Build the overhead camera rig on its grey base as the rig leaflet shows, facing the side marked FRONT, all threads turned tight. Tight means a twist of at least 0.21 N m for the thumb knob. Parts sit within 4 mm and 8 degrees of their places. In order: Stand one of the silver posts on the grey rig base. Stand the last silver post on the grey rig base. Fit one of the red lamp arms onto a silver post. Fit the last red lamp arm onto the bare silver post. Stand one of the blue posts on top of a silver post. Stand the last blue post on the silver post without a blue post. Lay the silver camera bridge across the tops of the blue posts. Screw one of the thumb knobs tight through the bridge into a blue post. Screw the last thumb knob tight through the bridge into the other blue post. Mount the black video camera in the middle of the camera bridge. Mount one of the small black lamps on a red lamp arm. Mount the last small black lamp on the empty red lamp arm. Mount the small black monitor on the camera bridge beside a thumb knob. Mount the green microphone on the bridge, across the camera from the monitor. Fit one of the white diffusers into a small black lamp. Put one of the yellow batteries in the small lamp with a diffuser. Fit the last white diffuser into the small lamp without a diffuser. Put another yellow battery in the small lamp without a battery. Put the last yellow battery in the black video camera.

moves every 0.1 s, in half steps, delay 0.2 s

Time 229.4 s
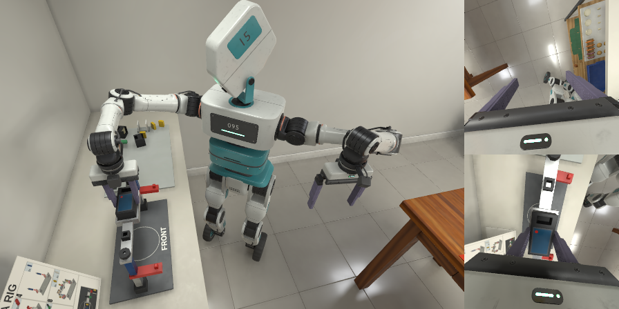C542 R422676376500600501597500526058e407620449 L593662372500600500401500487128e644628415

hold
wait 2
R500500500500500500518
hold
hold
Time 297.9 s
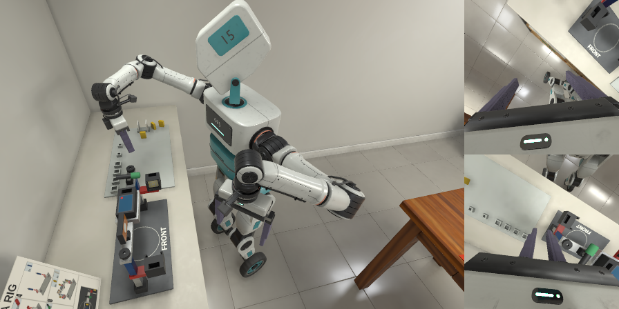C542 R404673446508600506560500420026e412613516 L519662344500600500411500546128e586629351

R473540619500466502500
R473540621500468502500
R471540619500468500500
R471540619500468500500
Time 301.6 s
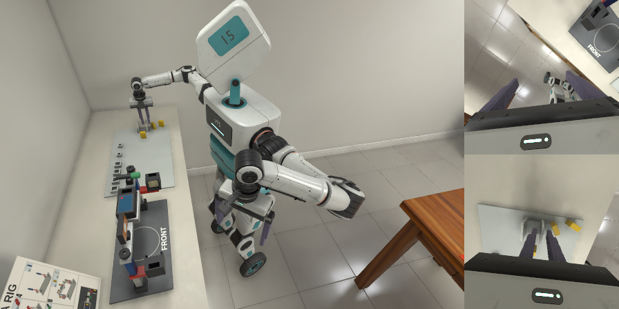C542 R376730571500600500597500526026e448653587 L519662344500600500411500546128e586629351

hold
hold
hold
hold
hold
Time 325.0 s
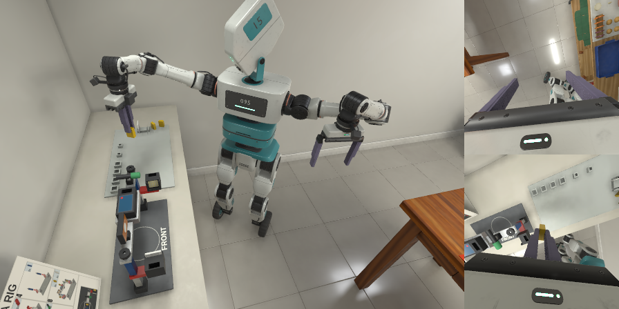C542 R407654446498600500522500598015e412613521 L608662419500600500401500486128e658629462

R501500498 B547503575
B546503574
B544503571
B541503565
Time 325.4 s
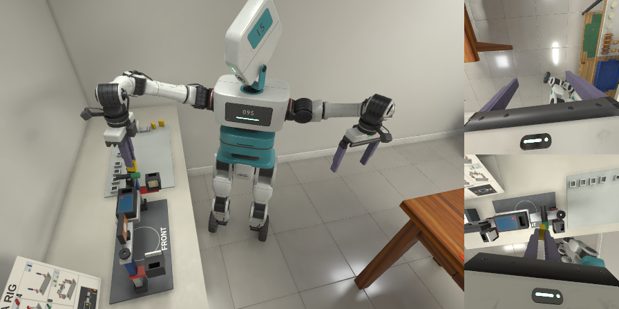C542 R425654397498600500499500600015e412613473 L626662418500600500407500464128e665629471

B537502558
R498498501 B531502549
B525501539
R498498504 B517500528
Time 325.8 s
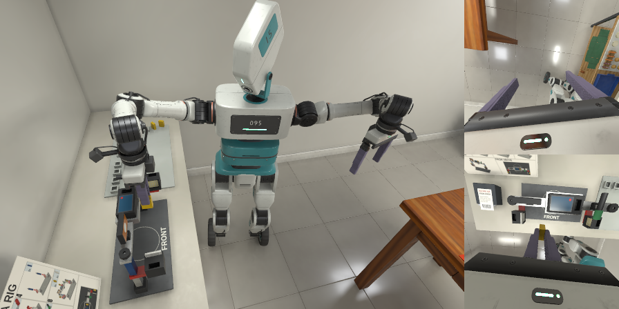C542 R448654360498600500480500598014e422613430 L642662419500600500415500447128e669629480

B510500516
R496498505 L496498502
hold
hold
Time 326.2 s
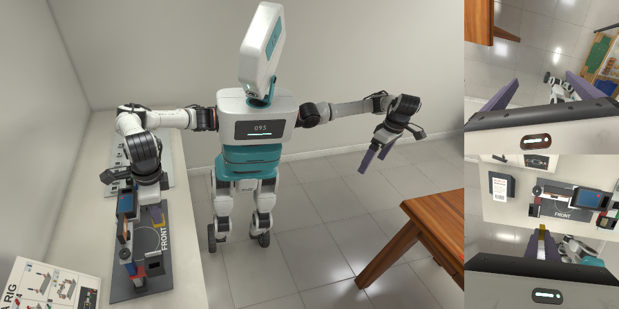C542 R459654348498600499473500596014e429613412 L648662421500600500420500441128e671629484

hold
hold
hold
L500500500
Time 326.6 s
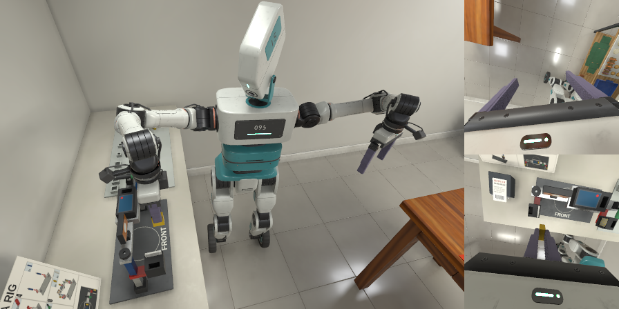C542 R458654349498600499473501596014e428613413 L647662421500600500419500441128e671629484

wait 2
R496514488
R490532476
R482558457
R478580444
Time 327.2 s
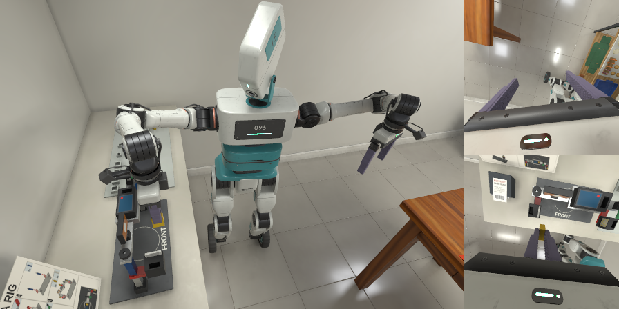C542 R458655348498600499473500596014e429614412 L647662421500600500419500441128e671629484

R479584441
R482574448
R487556466
R493538481
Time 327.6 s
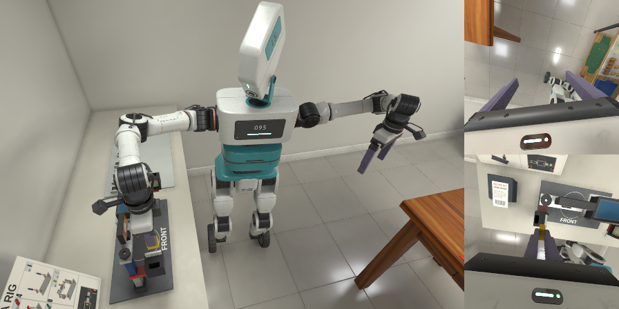C542 R454671337498600500473500596014e431620406 L647662421500600500419500441128e671629484

R496522493
R499514498
R500508500
R500504500
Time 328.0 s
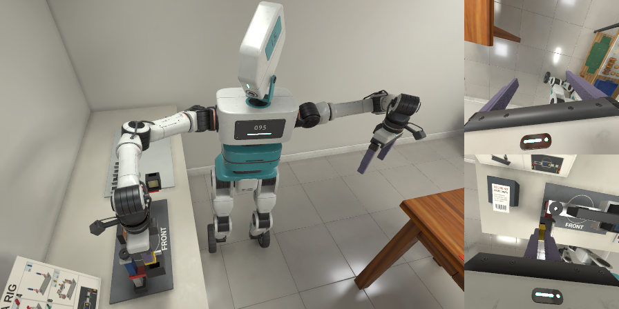C542 R452680332498600499473500596014e433624404 L647662421500600500419500441128e671629484

R500502500
hold
hold
R505512504
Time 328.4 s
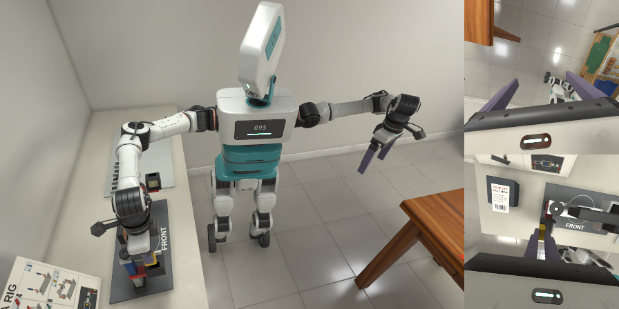C542 R452682332498600499473500596014e432625404 L647662421500600500419500441128e671629484

R508524507
R505524504
R501518502502502499500
R501516502
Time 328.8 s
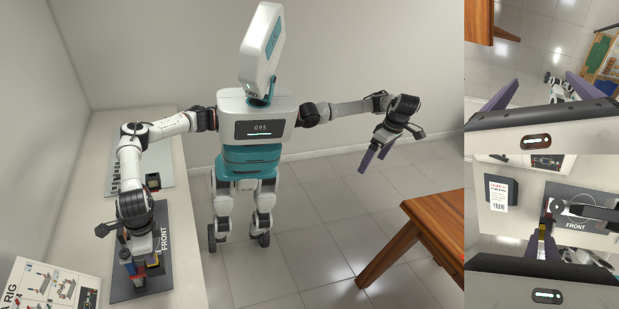C542 R453685332498600499473500596014e431626404 L647662421500600500419500441128e671629484

R500514500500500500500
R500512500
R500512500
hold
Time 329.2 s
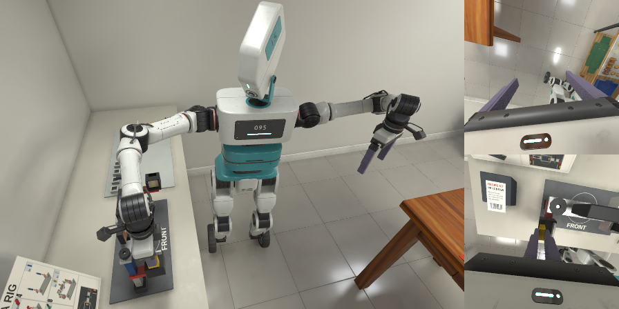C542 R453689333498600500473500596014e431627404 L647662421500600500419500441128e671629484

hold
R500500500
hold
R500502500
R500514500
R500528500
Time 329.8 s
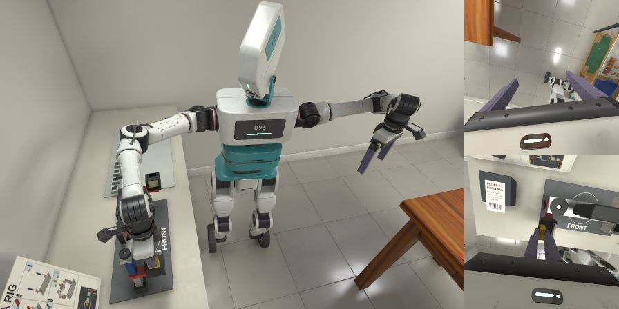C542 R453690333498600499473500596014e430628404 L647662421500600500419500441128e671629484

R500528500e498502501
R500520500
R500508500
hold
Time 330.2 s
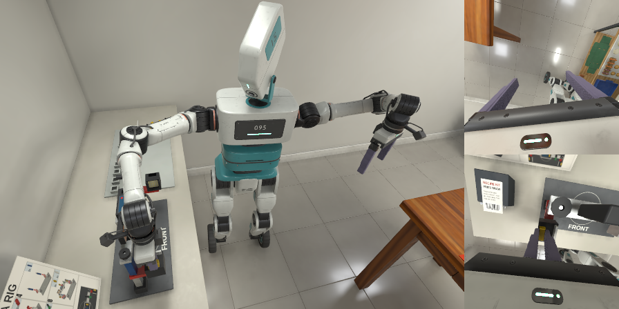C542 R453695333498600500474500596014e430629404 L647662421500600500419500441128e671629484

R500500500
hold
R500500500500500500512
hold
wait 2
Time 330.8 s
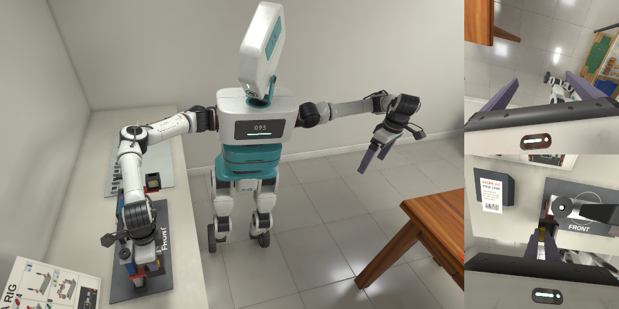C542 R453696333498600499473500596014e430629404 L647662421500600500419500441128e671629484

R500496500
R500480500
R500456500
R499432503
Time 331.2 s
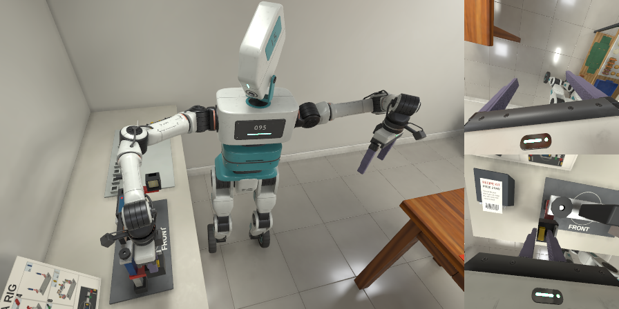C542 R452695333498600500473500596026e430629404 L647662421500600500419500441128e671629484

R496416509500502500500
R484412522500506500500
R472414537500508500500
R456422559502512499500
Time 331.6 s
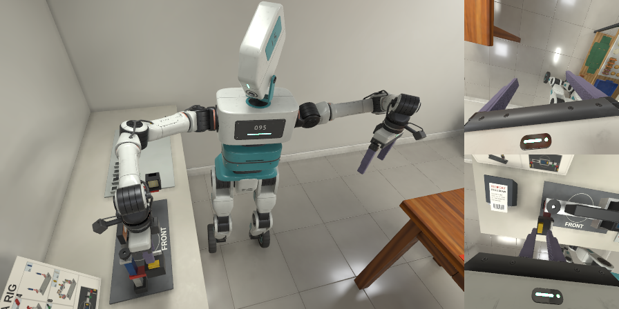C542 R452679334498600499475500597026e431624405 L647662421500600500419500441128e671629484

R445430576502518499500
R441436582502520499500
R443442581503518501500e457484561
R452458568503514501500e466484556
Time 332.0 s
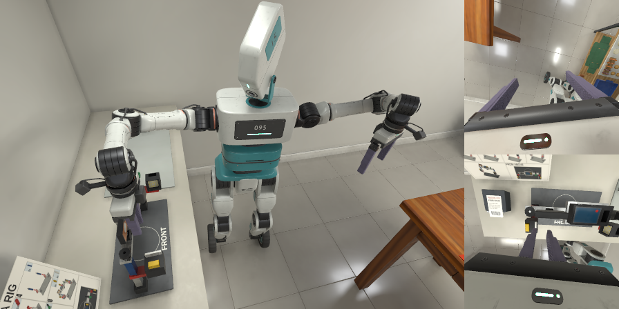C542 R441662348499600499486501599026e423619415 L647662421500600500419500441128e671629484

R465476550502512499500
R479502529
R489520514
R496518505
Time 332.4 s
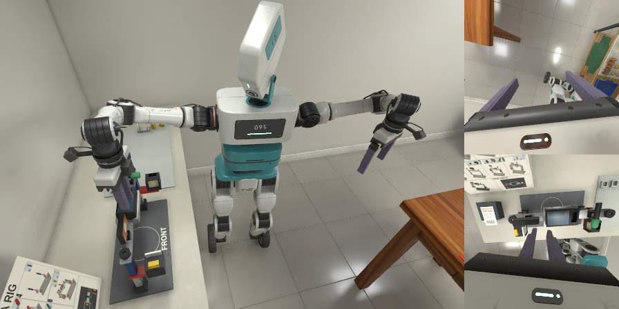C542 R432654361499600499496501600026e414618427 L647662421500600500419500441128e671629484

R500506500
hold
hold
R500500500500502500500
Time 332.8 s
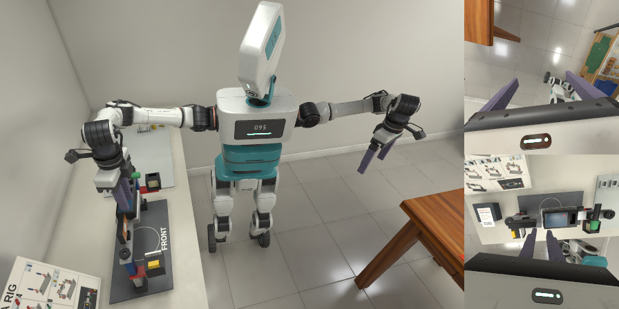C542 R431657362499600500496500600026e412620428 L647662421500600500419500441128e671629484

B500500495
B499500488
B499500479
R498500501 B499500470
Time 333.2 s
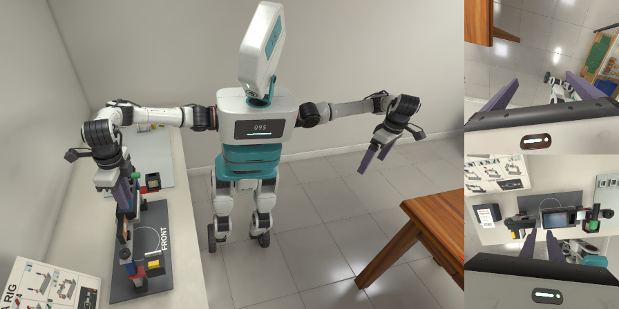C542 R430657363499600500498500600026e412620429 L647662420500600500419500442128e671629483

R498500501 L499500498 B498500462
R498500501 B498500455
B497500448
R498500501 B497500441
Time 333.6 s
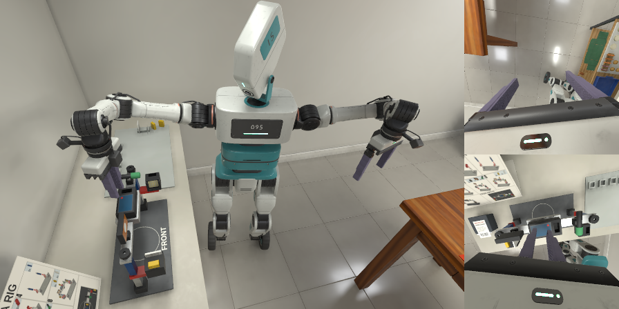C542 R418657375499600500508500600026e407620440 L640662409500600500413500450128e670629472

L497500500 B497500435
B497500431
B497501427
R500500503 B496501424
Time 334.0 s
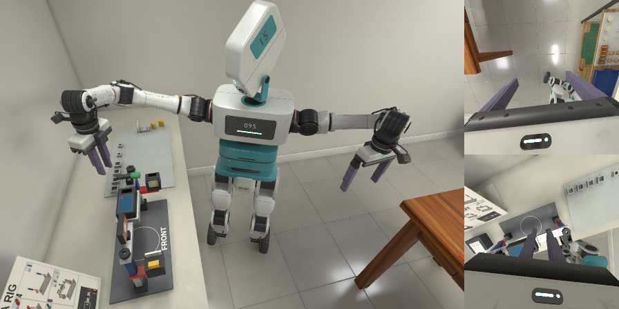C542 R399657400499600500527500596026e401620465 L623662392500600500406500467128e665628448

B496500422
B496500421
B497500420
B497500421
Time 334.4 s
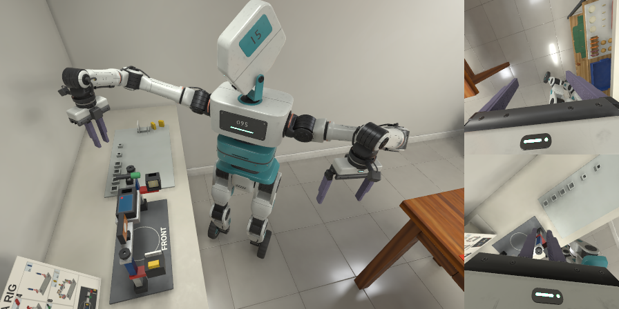C542 R383657437499600500549500587026e400620499 L598662375500600500400500491128e653628420

B496500423
B496501425
B497501429
B497500434
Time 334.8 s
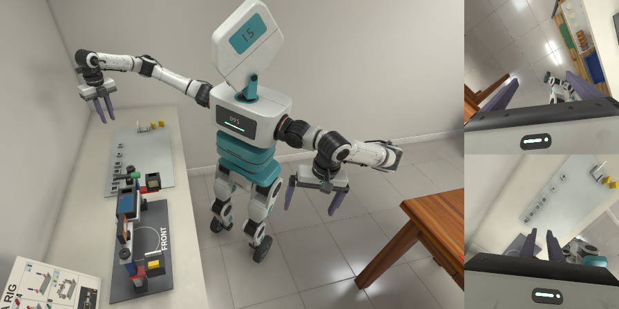C542 R376657476499600500568500573026e407620532 L570662365500600500401500515128e633628395

L500500498 B497500439
R500500500 B497500445
B498500451
B498500459
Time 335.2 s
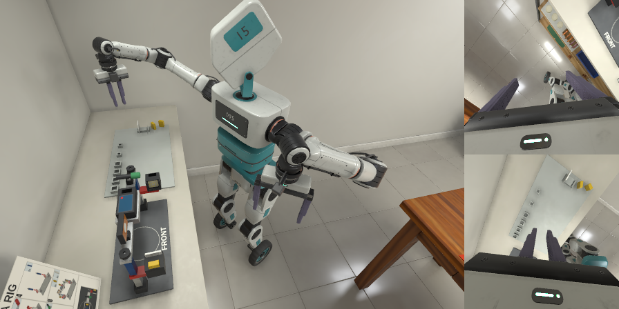C542 R377657509500600500582500558026e420620559 L545662361501600500406500534128e613628377

R498500498 B499500467
R500500498 L502500500 B499500475
B499500483
R500500496 L502500500 B499500492
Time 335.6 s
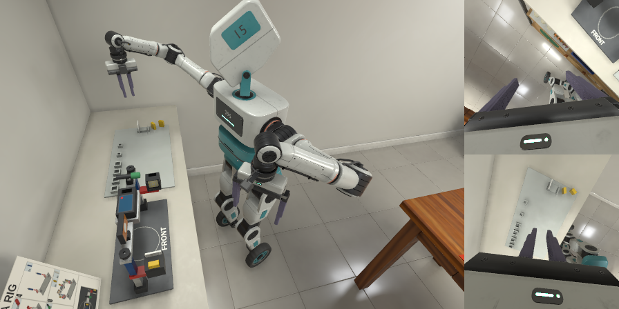C542 R381657528500600501588500548026e430620574 L530662361500600500411500545128e598628369

L502500500
hold
hold
L500500500
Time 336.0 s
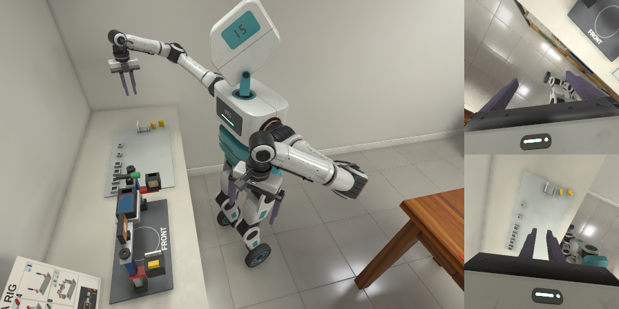C542 R382657531500600501589500546026e433620577 L528662362500600500412500547128e594629367

hold
hold
R496514510
R491530522500502500500
R481556539500506500500
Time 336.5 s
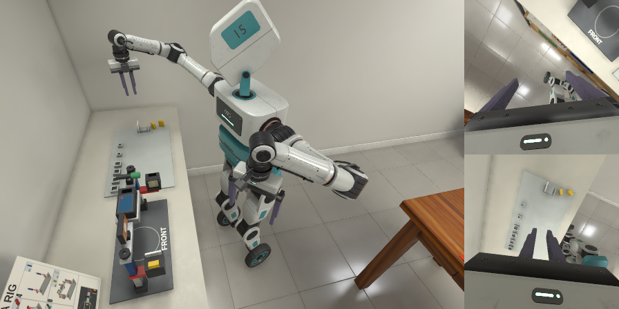C542 R382657532500600501589500546026e433620577 L528662362500600500412500547128e594629367

R476580551500510500500
R472596561498510500500
R470604567498512500500
R470606569500512500500
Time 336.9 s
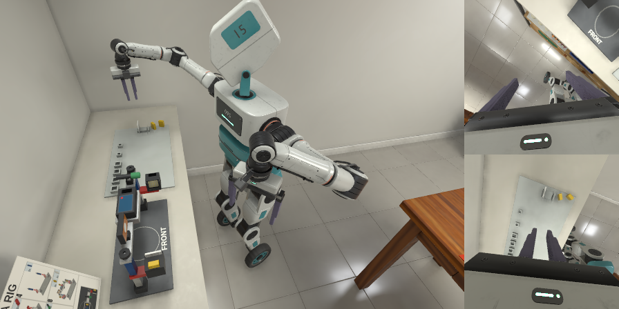C542 R377672541500600501591500541026e434627582 L528662362500600500412500547128e594629367

R468604567500512500500
R468604567500512502500
R470604567500512502500
R474592561500510502500e500512502
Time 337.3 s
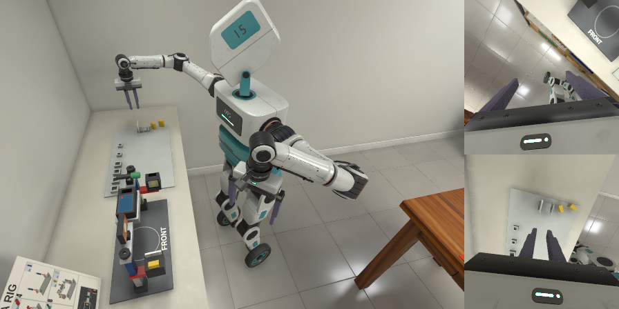C542 R370695556501600500595499532026e437636588 L528662362500600500412500547128e594629367

R478576549500508502500e496508498
R483552531500506502500e494512496
R493536516
R498522504
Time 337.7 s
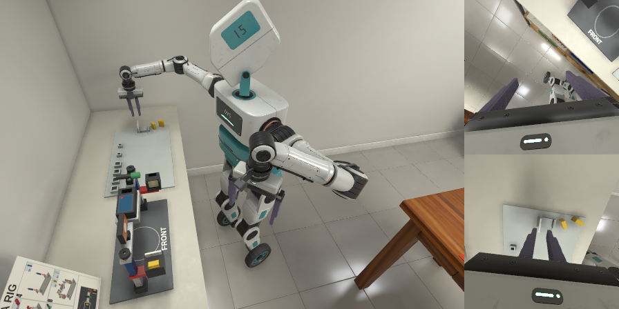C542 R365715569501600500597499526026e437640589 L528662362500600500412500547128e594629367

R500514500
R500508500
R500504500
R500502500
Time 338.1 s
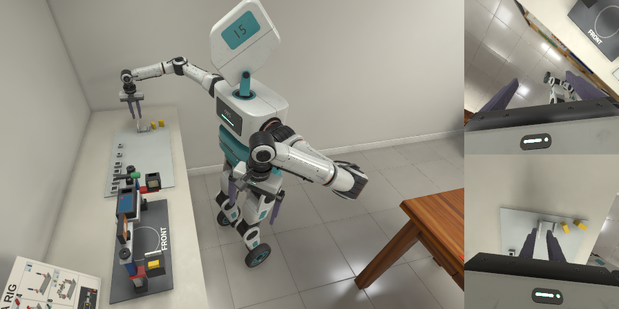C542 R365719570500600500597500525026e437641588 L528662362500600500412500547128e594629367

R500502500
hold
hold
hold
R496514494
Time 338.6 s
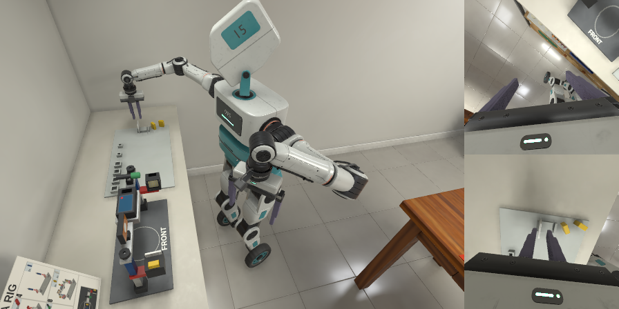C542 R365720570500600500597500525026e437642588 L528662362500600500412500547128e594629367

R494528488
R496534492
R498536496
R500532498
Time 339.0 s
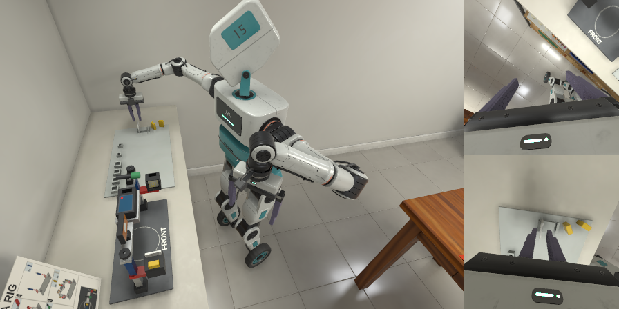C542 R364724568500600500597500525026e435642587 L528662362500600500412500547128e594629367

R500524500
R500512502
hold
R500500500
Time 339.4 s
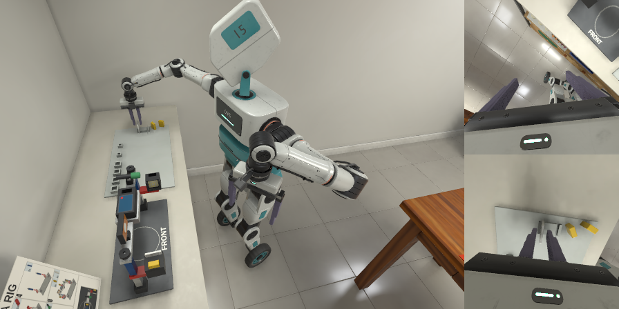C542 R364730568500600500597500525026e434643586 L528662362500600500412500547128e594629367

R500500500498500500473
hold
R500500500
hold
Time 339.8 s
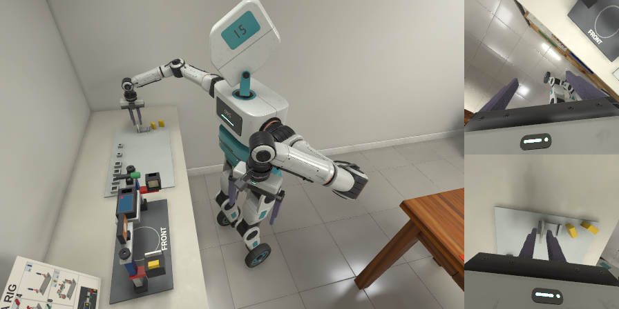C542 R364730568500600499597500525026e434643586 L528662362500600500412500547128e594629367

hold
hold
hold
hold
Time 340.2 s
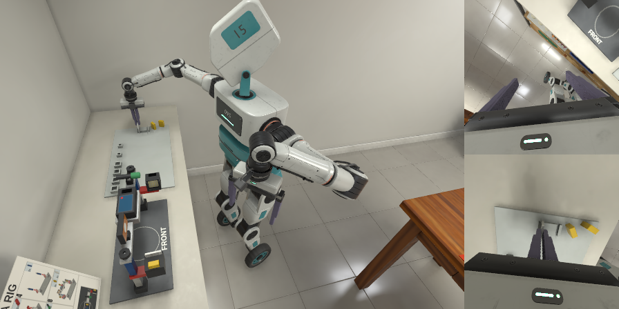C542 R364730568500600499597500525005e434643586 L528662362500600500412500547128e594629367

R500476500
R500450500
R502426498
R504412492502498500500
R513412472502492498500
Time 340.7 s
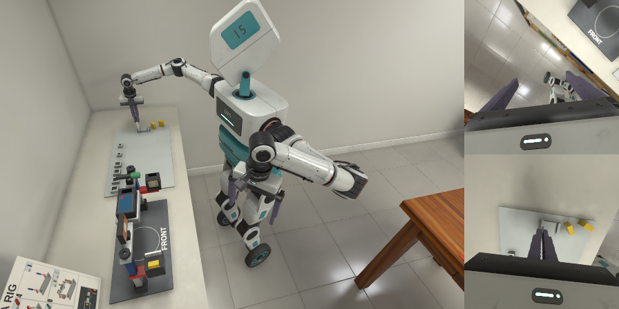C542 R364723568500600499597500525005e435642587 L528662362500600500412500547128e594629367

R524420447500484498500
R535440419500474500500
R547458398500468500500e494482492
R550470386500464498500
